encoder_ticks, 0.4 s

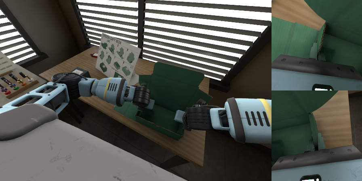R joints 124 25 -126 117 55 -63 108, 480 -118 43, 43 -3 -90, -5 -100 1, 9. L joints 91 31 -90 108 45 -82 83, 503 105 20, 39 1 -92, 3 -100 0, 2. Torso joints 429. Base. Head 22 48. Camera 174 29 537, 62 25 -74, 37 -93 0
3461,2329,610,3378,2670,1335,3282,9,3088,2398,1026,3282,2559,1115,2988,2,429,0,0,2048,2298,2595

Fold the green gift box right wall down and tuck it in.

3414,2325,603,3352,2626,1345,3304,9,3087,2397,1026,3275,2563,1123,2980,0,428,0,0,2048,2298,2595
